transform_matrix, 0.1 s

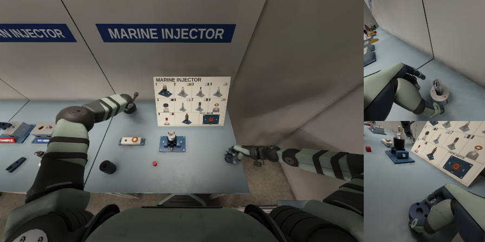R 354 -254 14, -29 50 -81, 87 49 -1, 23, tips 13 13 104, 12 60 105, 5 38 53, -8 35 48. L 683 346 50, 53 -12 -84, -21 -98 1, 42, tips 13 -2 104, 13 -77 105, 5 -37 62, -8 -34 55. Base. Head 0 54. Camera 127 -1 676, 58 0 -82, 0 -100 0
right matrix: -0.398 0.870 -0.292 0.354 0.710 0.493 0.503 -0.254 0.581 -0.007 -0.814 0.014; gripper: 0.023; thumb: 0.013 0.013 0.104; index: 0.012 0.060 0.105; middle: 0.005 0.038 0.053; ring: -0.008 0.035 0.048
left matrix: 0.820 -0.206 0.534 0.683 -0.168 -0.978 -0.119 0.346 0.547 0.008 -0.837 0.050; gripper: 0.042; thumb: 0.013 -0.002 0.104; index: 0.013 -0.077 0.105; middle: 0.005 -0.037 0.062; ring: -0.008 -0.034 0.055
base: 0.000 0.000 0.000
head: 0.002 0.950

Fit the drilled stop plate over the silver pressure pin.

right matrix: -0.397 0.870 -0.293 0.356 0.710 0.493 0.503 -0.249 0.582 -0.008 -0.813 0.029; gripper: 0.008; thumb: 0.014 0.035 0.099; index: 0.015 0.038 0.099; middle: 0.005 0.038 0.052
left matrix: 0.820 -0.206 0.534 0.683 -0.168 -0.979 -0.119 0.347 0.547 0.008 -0.837 0.050; gripper: 0.043; index: 0.013 -0.076 0.105; middle: 0.006 -0.037 0.062
